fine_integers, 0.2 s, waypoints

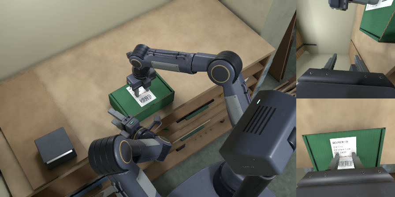R 559 -60 88, 1 0 -100, 0 -100 0, 40. L 485 119 158, 96 23 -14, -14 -3 -99, 56. Base. Camera -108 377 1239, 45 -32 -83, -58 -81 -1
55913,-5997,8831,-31414,-52,-88,4000,48470,11893,15823,-14230,11272,-9761,5630,0,0,0

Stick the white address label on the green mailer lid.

55433,-5948,9191,-31414,-47,8,4000,48902,13946,16217,-14332,10982,-9567,7712,0,2,2
